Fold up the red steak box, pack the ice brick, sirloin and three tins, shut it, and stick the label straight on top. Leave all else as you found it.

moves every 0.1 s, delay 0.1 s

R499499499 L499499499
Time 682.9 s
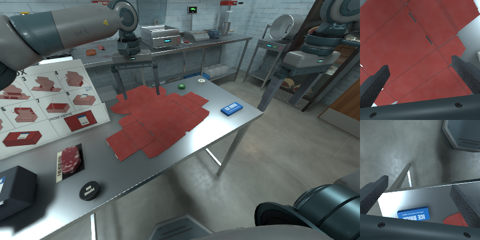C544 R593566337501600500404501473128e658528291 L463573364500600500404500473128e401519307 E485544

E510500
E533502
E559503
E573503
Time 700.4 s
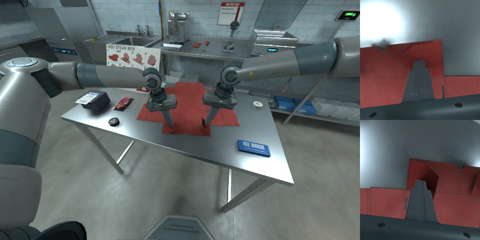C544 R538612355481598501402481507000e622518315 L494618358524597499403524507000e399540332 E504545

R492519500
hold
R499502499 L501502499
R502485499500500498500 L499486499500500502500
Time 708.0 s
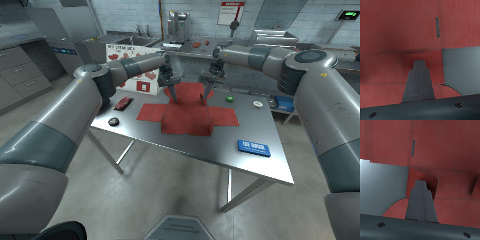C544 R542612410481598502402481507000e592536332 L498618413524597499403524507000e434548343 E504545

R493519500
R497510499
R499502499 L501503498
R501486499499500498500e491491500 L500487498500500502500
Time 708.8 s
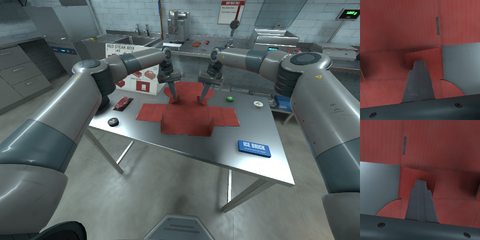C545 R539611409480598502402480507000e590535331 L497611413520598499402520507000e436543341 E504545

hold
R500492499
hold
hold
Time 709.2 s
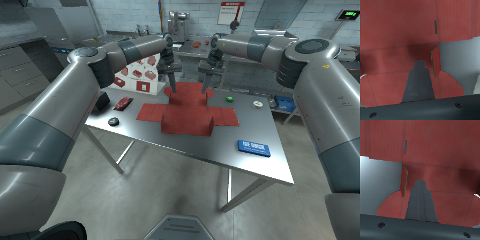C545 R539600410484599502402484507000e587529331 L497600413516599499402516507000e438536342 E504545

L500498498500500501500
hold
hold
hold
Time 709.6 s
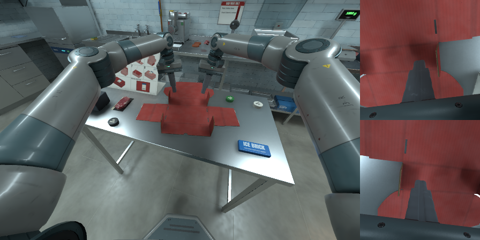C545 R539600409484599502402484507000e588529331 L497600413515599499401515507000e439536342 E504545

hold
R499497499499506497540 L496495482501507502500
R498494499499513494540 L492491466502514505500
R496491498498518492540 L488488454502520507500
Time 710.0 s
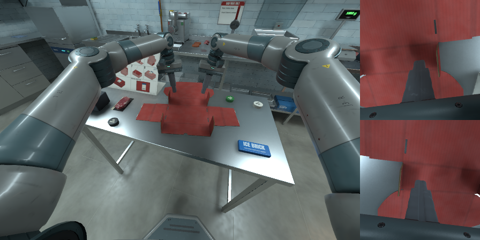C545 R539600409485599501402485509006e587528331 L496600412515599499401515509000e438535341 E504545

R496490497498520491540 L486487450502522507500e468482492
R496491498498520491540 L488488449502523508500
R497492499498521491518 L490489450502523508500
R498496498498522494500 L494492452501523507500
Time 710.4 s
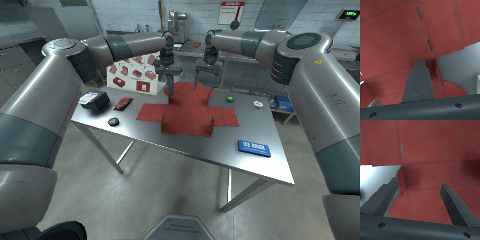C545 R538597410494600501405494529086e580526331 L493596397507600500405506531000e426529339 E504545

R498500498499523497500 L498493454500523505500
R498503497499523499500 L503496456500524503500
R498504496500524500500 L508498457500524502500
R498504496500524500500 L511500459499525501500e496498498
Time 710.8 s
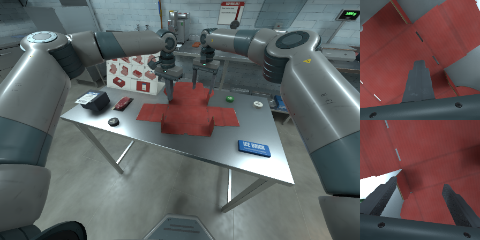C545 R538597409500600500415500552094e575525332 L492594382500600501416500555000e420526336 E504545

R498503496500524500500 L513500460499524500500
R498503496500524500500e493501501 L514501461499524500500
R498504496500523500500 L515501461499524500500
R498504497500524500500 L515502461499524500500
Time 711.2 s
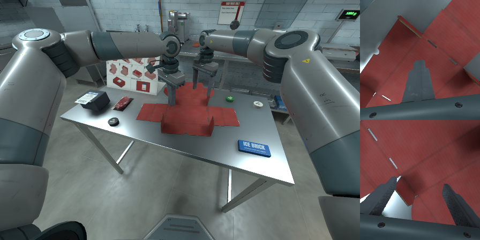C545 R537599409500600500435500576094e574524332 L496595368500600501437499578000e418524335 E504545

R498504497500524500500 L515502461499524500500
R498504497501524500500 L516504462500524500500
R498504496501524500500 L519507463500524500500
R498503496501524500500 L524514465500524500500
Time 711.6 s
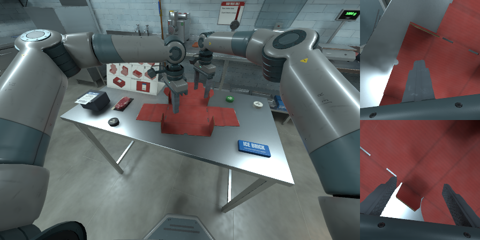C545 R536600408501600500454500589094e574524332 L501596358500600500457499590000e419525336 E504545

R498503496500524501500 L529522467499523500500e526513509
R498504497500523501500 L535530469499522500500e532515510
R498504497500523501500 L539536470499522500500e538520511
R498504497500524500500 L542539471500522500500
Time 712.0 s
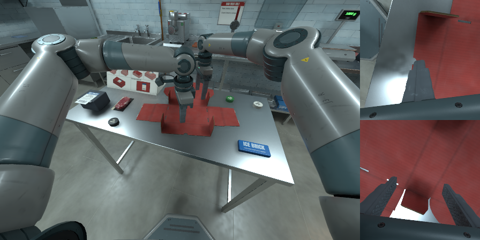C545 R535602408500600500483500599094e574524331 L511603346500600500485500599000e429529339 E504545

R498505496500523500500 L541538472500521500500
R498514493500516500500 L530527480500515500500
R498525491500509500500 L517515488
R499533489
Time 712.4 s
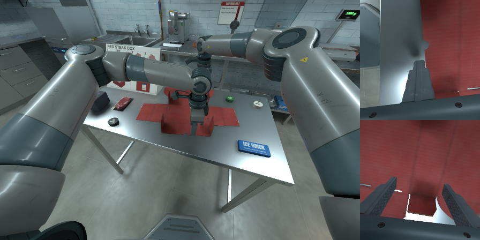C545 R534604407500600500504500600094e574524331 L522614339499600500505500600000e439535342 E504545

R498534489e504512502
R499525491
hold
hold
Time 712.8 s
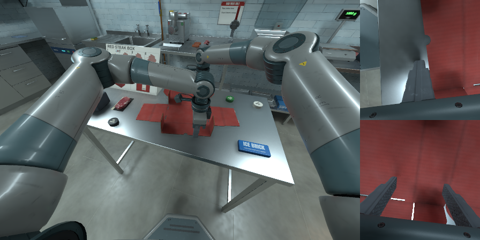C545 R534615404501600500508500600094e577526332 L524615338499600500508500600000e441536342 E504545

hold
hold
R499505498 L499507499500500499500
R499509498500500501500 L499513499
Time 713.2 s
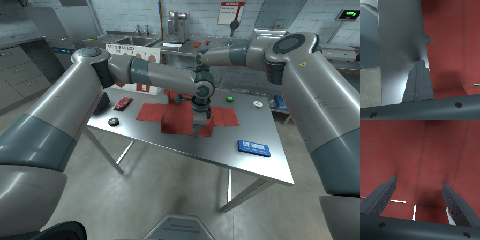C545 R534616403500600500508500600094e577527332 L524616338500600500507500600000e440536342 E504545

R499511498 L499515499
R500510499 L500512500
R500508499 L500507501
R500508499 L500503502
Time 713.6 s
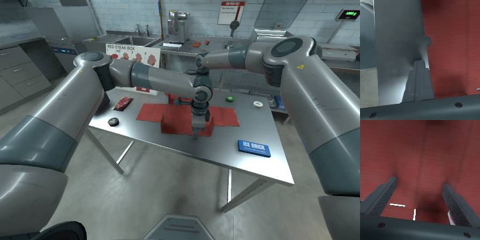C545 R534620403500600500508500600094e577529332 L524620338500600500507500600000e440540342 E504545

R500511498 L500500504
R500516498 L500500507
R500517498 L501500510
L501500512
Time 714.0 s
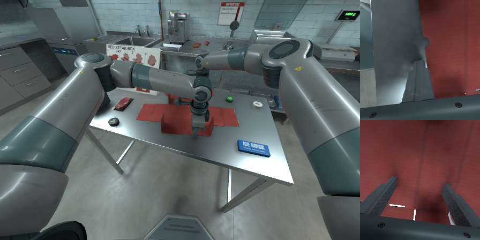C544 R534620404500600500508500600094e577530334 L524621341500600500507500600000e440540343 E504545

L501500510
L501499509
L501494509
L501489509
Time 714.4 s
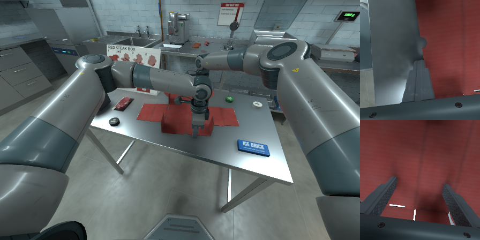C544 R534620405500600500508500600094e576531335 L524620342500600498508502600000e440541344 E504545

R500517498 L501483510
L501480511
L501480512
L501480513
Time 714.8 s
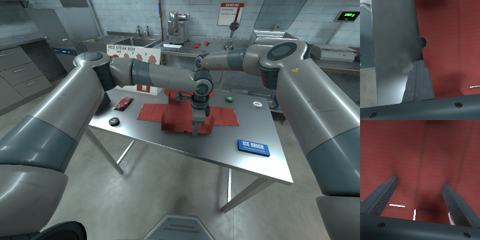C544 R534620405500600500508500600094e576531335 L524615343500600498508502600000e440538344 E504545

L501481515e499486498
L501483514e499487498
L500489501e499489498
L499497487e498494499
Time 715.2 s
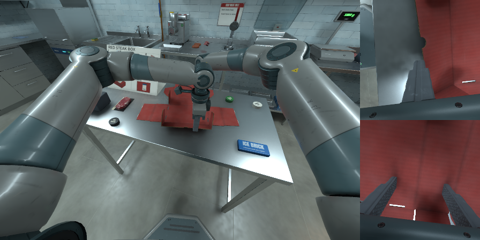C544 R534620405500600500508500600094e576531335 L524610345500600498508502600000e440535344 E504545

L499500484e498496499
L499500487
hold
hold
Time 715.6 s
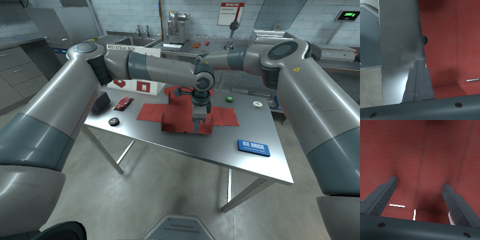C544 R534620405500600500508500600094e576530334 L524610341500600500507500600000e440533343 E504545

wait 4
L501500501
hold
hold
hold
L501502508502500500540
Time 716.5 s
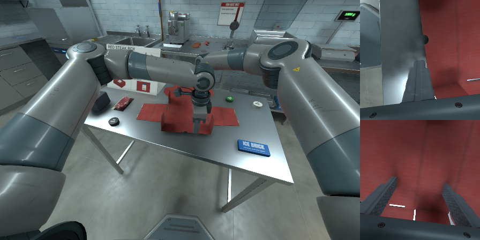C544 R534620405500600500508500600094e576530334 L524610340500600500507500600000e440533343 E504545

L501503516504500500540
L502504522506500499540
L502506523506500499529
L501518517
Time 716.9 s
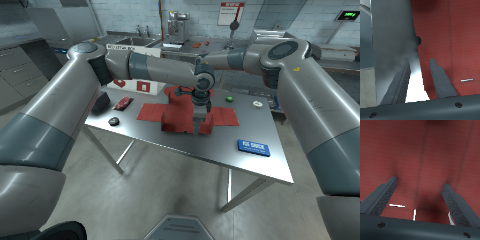C544 R534620405500600500508500600094e576530334 L524611346501600505507495600060e440534343 E504545

L501528511
L501526510
L501516513
L501503515
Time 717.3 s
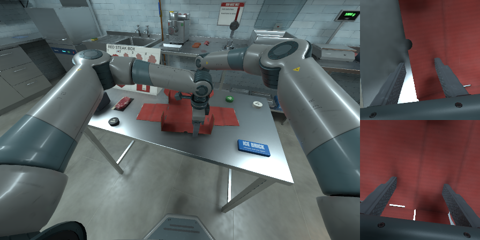C544 R534620405500600500508500600094e576530334 L525618349501600507508493599060e440538343 E504545

L501495514
L501487512500500498500
L501480512500500496500e490490498
L501477514500500492500
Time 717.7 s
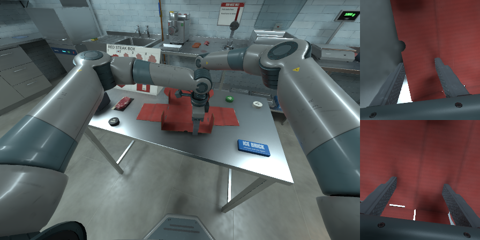C544 R534620405500600500508500600094e576531334 L525615353502600506508494600061e440538344 E504545

L501477515499500488500
L501481515498500484500
L501485515497501481500
L500489515497501478500
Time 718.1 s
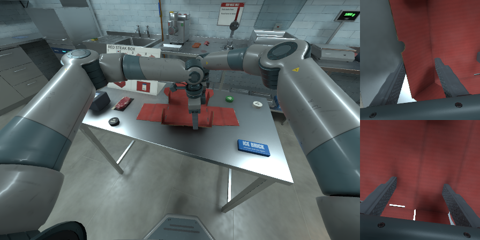C544 R534620405500600500508500600094e576531334 L525609356515599503507496600061e433537343 E504545

L500493516496501476500
L500497517496500476500
L500500518496500477500
L499502516498500483500
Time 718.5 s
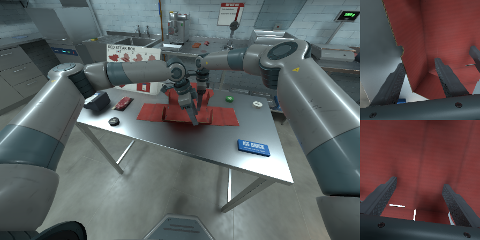C544 R534620405500600500508500600094e576531334 L526607360540592498507499600061e419546341 E504545

hold
hold
hold
hold
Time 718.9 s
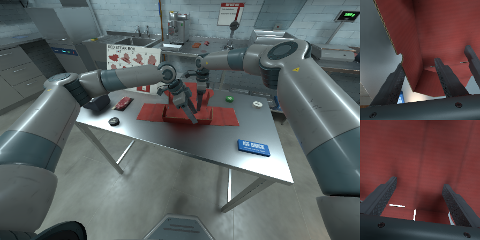C544 R534620405500600500508500600094e576530334 L526607363550587496508500600061e412553339 E504545

L501504502500499500460
R500515499 L501506502500499500460
R500508502 L501507503500500500460
R502499507
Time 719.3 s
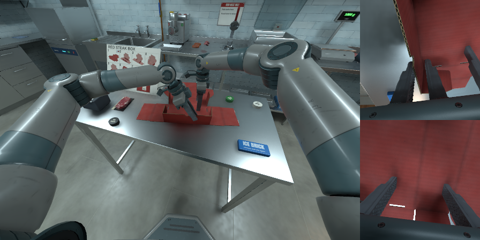C544 R534620405500600500508500600094e576530334 L526608363550586497507500600003e412554339 E504545

R510489519
R522480528
R539478522
R550484509
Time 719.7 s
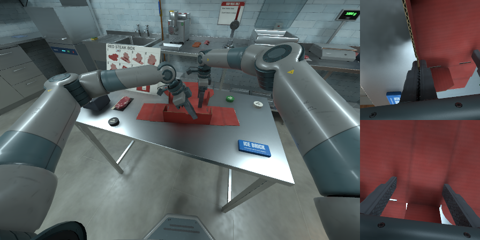C545 R539615411500600500507500600094e575532334 L526608363550586496508500600003e412554337 E504545

R542493498
R526497493
R509498488
R502496483
